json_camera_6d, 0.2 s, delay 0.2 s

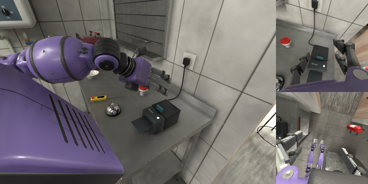R 405 41 236, 0 83 56, 53 47 -71, 128. L 77 -25 506, 65 31 69, 72 5 -70, 85. Camera 490, 0 -83 -56
{"right": {"position": [0.405, 0.041, 0.236], "rotation": [0.850, -0.292, 0.437, 0.526, 0.473, -0.707], "gripper": 0.128}, "left": {"position": [0.077, -0.025, 0.506], "rotation": [0.252, -0.949, 0.191, 0.715, 0.049, -0.697], "gripper": 0.085}}

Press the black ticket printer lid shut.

{"right": {"position": [0.405, 0.041, 0.236], "rotation": [0.850, -0.293, 0.437, 0.526, 0.473, -0.707], "gripper": 0.128}, "left": {"position": [0.076, -0.030, 0.501], "rotation": [0.249, -0.949, 0.191, 0.716, 0.048, -0.696], "gripper": 0.085}}
